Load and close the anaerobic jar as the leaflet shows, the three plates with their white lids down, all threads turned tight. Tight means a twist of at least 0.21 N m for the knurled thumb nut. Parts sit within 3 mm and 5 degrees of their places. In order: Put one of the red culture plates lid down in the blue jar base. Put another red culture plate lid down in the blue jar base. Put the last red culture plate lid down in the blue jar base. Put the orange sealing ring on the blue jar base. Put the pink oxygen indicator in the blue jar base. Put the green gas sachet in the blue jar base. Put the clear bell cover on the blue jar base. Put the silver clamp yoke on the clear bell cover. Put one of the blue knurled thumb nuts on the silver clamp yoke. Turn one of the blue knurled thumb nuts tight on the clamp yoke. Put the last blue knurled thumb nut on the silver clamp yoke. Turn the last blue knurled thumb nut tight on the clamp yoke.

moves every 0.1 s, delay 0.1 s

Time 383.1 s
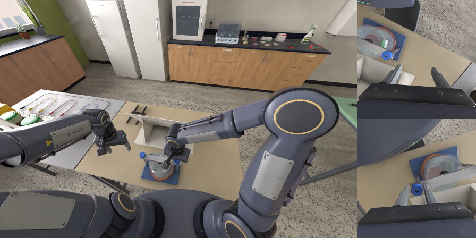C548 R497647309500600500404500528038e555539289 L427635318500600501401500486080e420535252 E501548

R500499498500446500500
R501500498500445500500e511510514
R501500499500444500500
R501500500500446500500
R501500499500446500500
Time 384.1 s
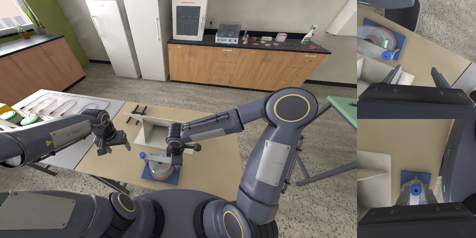C548 R497647309500600499511499401038e565549302 L427635318500600501401500486080e421534252 E501548

R501500499500445500500
R501499499500445500500
R500500499500445501500e508518516
R500500499500445501500
R501500499500446500500
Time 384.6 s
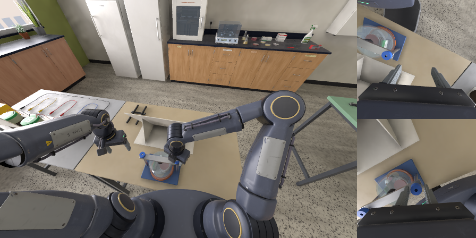C548 R497647309500600499588500453038e569558309 L427635318500600501401500486080e421535251 E501548

R501499499500444500500e506520514
R500499499500444500500
R500500499500445501500
R500500499500452501500e504518511
R501500499500471500500
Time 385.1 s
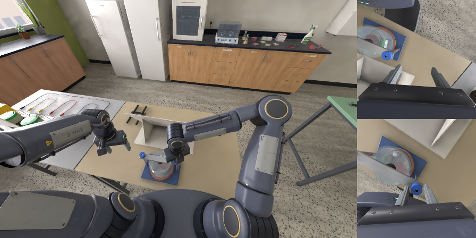C548 R497647309500600499588500547038e572567316 L427635318500600501401500486080e421534251 E501548

hold
hold
R500499498500500500476
hold
R501500499
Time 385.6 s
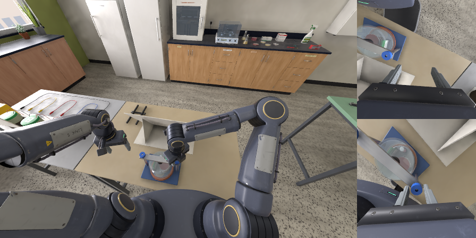C548 R497647309500600499579500562038e572570318 L427635318500600501401500486080e421534251 E501548

R501500499
hold
hold
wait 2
R501500499500506500500
R501501499500523500500
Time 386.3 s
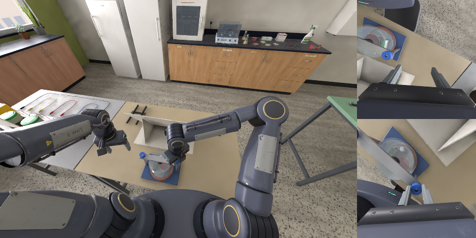C548 R497647309500600500579500561027e572570318 L427635318500600501401500486080e421534251 E501548

R501501499501539500500
R501501499501547500500
R501502499500549500500
R501502499500549500500
R501502499501549499500
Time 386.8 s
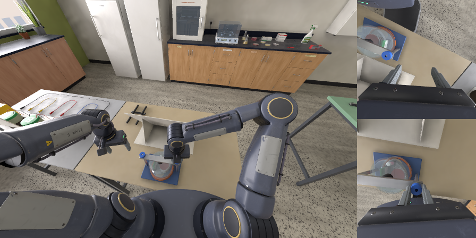C548 R497647309499600499600501494027e571563313 L427635318500600501401500486080e421534252 E501548

R501502499500548499500
R502501499500548499500
R502502499500549499500
R502502499500549499500
R502502499500550499500
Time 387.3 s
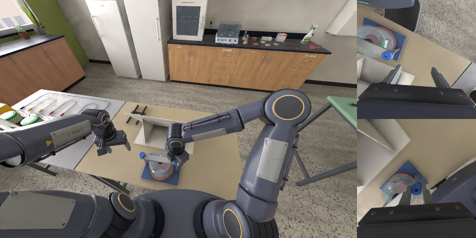C548 R497647309499600500561500421027e567554306 L427635318500600501401500486080e421535252 E501548

R502502498500549499500
R502501498500549499500
R502502498500549499500
R502502498499549499500
R502502498499548499500
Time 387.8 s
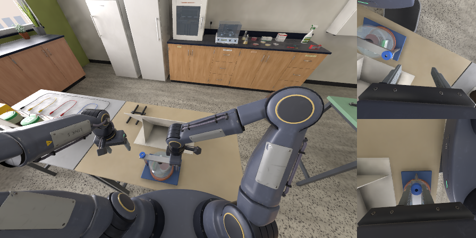C548 R497647309499600500479500402027e563547299 L427635318500600501401500486080e420534252 E501548

R502502498499549499500
R502502497499548499500
R502502497499549499500
R502502497499549499500
R502502497499549500500
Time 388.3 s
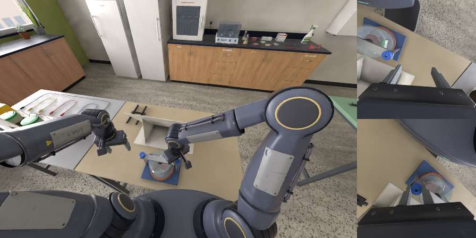C548 R497647309500600501412500452027e558542292 L427635318500600500401500486080e421534252 E501548

R502502497499548500500
R502502497499548500500
R501502497499549500500
R501502497499549500500
R501501497499549500500
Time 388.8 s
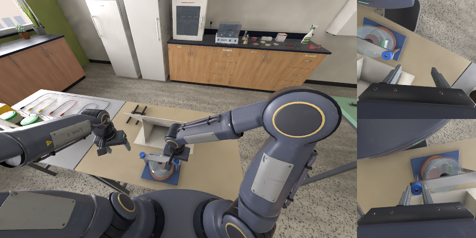C548 R497647309500600501407500536027e553538287 L427635318500600501401500486080e421534252 E501548

R501502497499548500500
R501502497499548500500
R501502497500549500500
R500502497500549500500
R500502498500548500500
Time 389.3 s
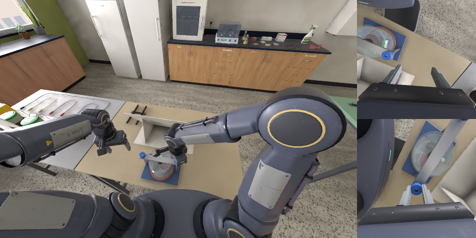C548 R497647309500600500466500594027e548536281 L427635318500600501401500486080e421534252 E501548

R500502498500546500500
R500501498500530500500
hold
R500501498500502500500
hold
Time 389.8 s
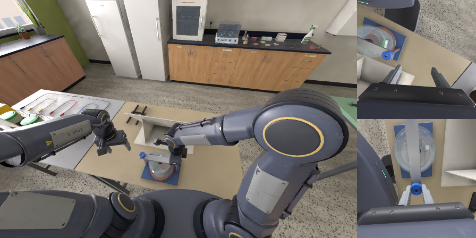C548 R497647309500600500517500598027e544534277 L427635318500600501401500486080e420535252 E501548

hold
R500499499500500500511
hold
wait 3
R501500499
R501500499500496500500
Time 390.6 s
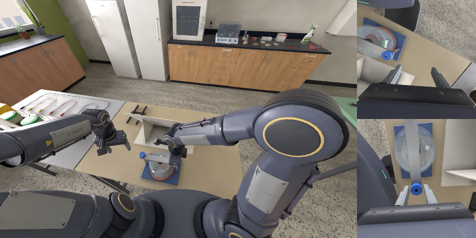C548 R497647309500600500518500598038e544534277 L427635318500600501401500486080e421534252 E501548

R501501498500478500500
R501501498500458500500
R501501499500447501500
R501499499500445501500
R501499499500446500500
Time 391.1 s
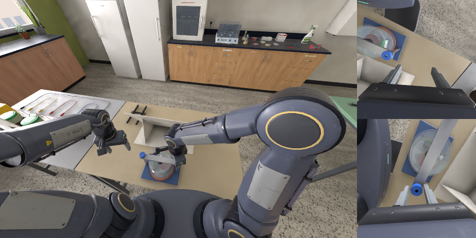C548 R497648309500600500460500591038e546535280 L427635318500600501401500486080e421534252 E501548

R501499499500445500500
R501499499500445500500
R501499499500445500500
R501500499500445500500e512507514
R500500499499446500500
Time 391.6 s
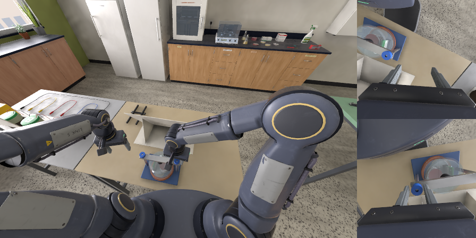C548 R497647309500600500402500518038e552538286 L427635318500600501401500486080e420534252 E501548

R501500499499445500500
R500499499500445501500
R501499498500446501500
R501500499500445500500
R501500499500445500500
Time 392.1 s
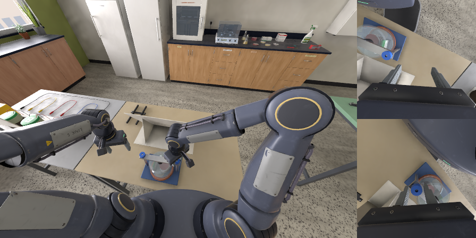C548 R497647309500600500431500428038e557541292 L427635318500600501401500486080e421534252 E501548

R500500499500445500500
R500499499500445500500e511512515
R501499499500446500500
R501500499500445501500
R501500499500444501500
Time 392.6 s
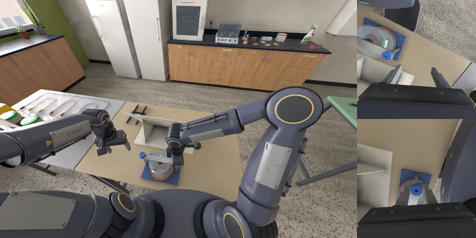C548 R497647309500600500521500402038e562547299 L427635318500600501401500486080e421534251 E501548

R500500499500445500500
R500500499500445500500
R500500499500445500500e509517517
R501499499500449500500
R501499499500468500500
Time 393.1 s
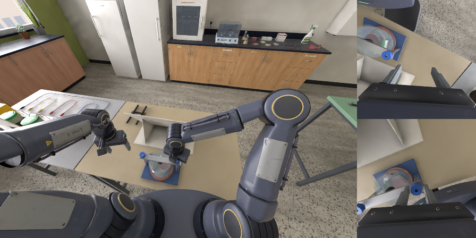C548 R497647309500600500593500464038e567554306 L427635318500600501401500486080e421534251 E501548

R501500499500487500500
R500500499
R500499499500500500476
hold
hold
R501500499
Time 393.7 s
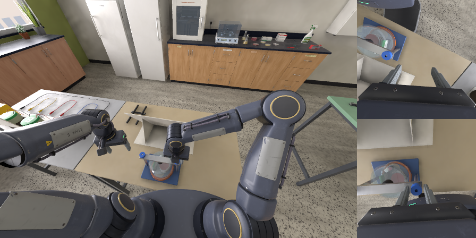C548 R497647309500600500599500483038e568556308 L427635318500600501401500486080e421534251 E501548

hold
hold
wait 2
R501500499500511500500
R501501499500529500500
R501501499501543500500
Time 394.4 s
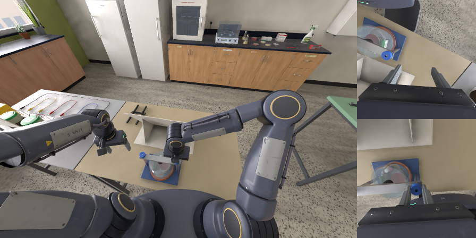C548 R497647309500600499598500478027e568556308 L427635318500600501401500486080e421534252 E501548

R501502499501548500500
R501502499501550500500
R501502499500549500500
R501502499500549500500
R501501499500549499500
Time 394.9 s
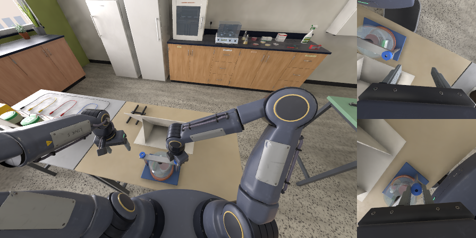C548 R497647309499600500550500414027e564549302 L427635318500600501401500486080e420535252 E501548

R501502499500550499500
R501502499500549499500
R501501499500548499500
R501501499500549499500
R501502499500548499500
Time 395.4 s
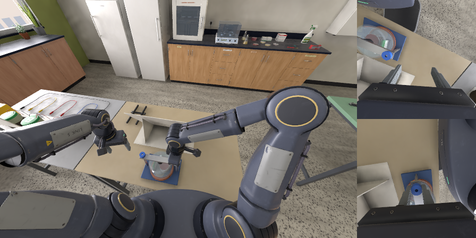C548 R497647309499600500466500406027e559543295 L427635318500600501401500486080e420535252 E501548

R501502499500549499500
R501502499500550499500
R501502499500549499500
R501501499500548499500
R501502499499548499500
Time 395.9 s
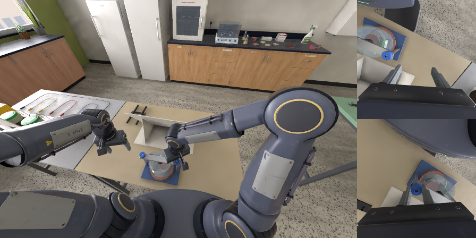C548 R497647309499600500406499465027e554539289 L427635318500600501401500486080e420535252 E501548

R501502499499549499500
R501502499500549499500
R501501499500549499500
R501502499500550499500
R501502499500549499500
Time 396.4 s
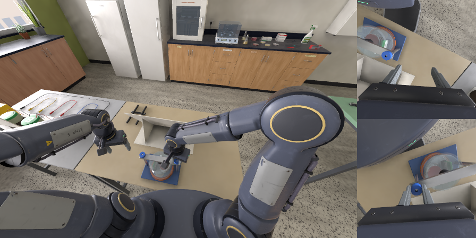C548 R497647309499600500413500549027e549537283 L427635318500600501401500486080e420534252 E501548

R501501499500549499500
R501501499500548499500
R501502499500548499500
R501502499500549499500
R501502499500548499500
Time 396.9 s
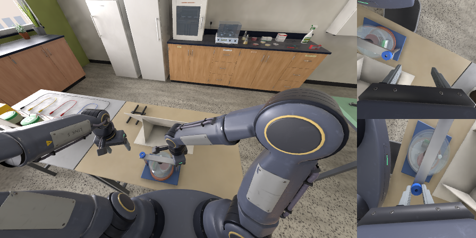C548 R497647309499600500480500598027e544535278 L427635318500600501401500486080e420534252 E501548

R501501499499531499500
R501501499499513499500
hold
hold
R501500499500500500511
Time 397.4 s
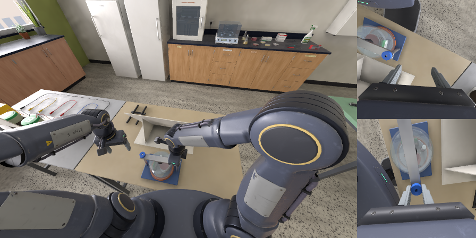C548 R497648309499600501527500596027e541534275 L427635318500600501401500486080e421535252 E501548

hold
hold
hold
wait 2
R500499499500497500500
R501500499500480500500
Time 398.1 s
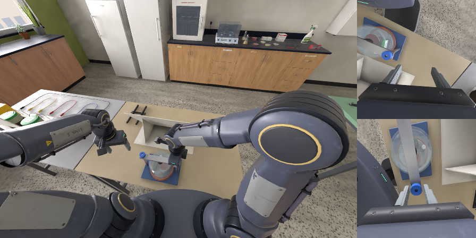C548 R497648309499600500526500596038e541534275 L427635318500600501401500486080e421534252 E501548

R501501498500460500500
R502501498500448500500
R502499499500446500500
R501499499500445500500
R501499499500445500500
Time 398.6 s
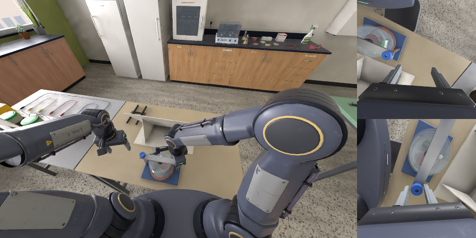C548 R497648309500600500461500592038e545535279 L427635318500600501401500486080e421534252 E501548

R501499499500445500500
R501499499499445500500
R500500499499445500500
R500500499500444500500
R501500499500446501500e512507513
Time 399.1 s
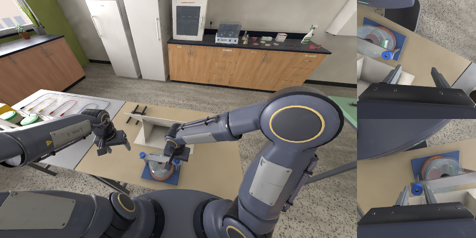C548 R497648309500600500402500518038e550537284 L427635318500600501401500486080e421534252 E501548

R501500499500445501500
R501500499500446500500
R501499498500445500500
R501499499500444500500
R501500499500446500500
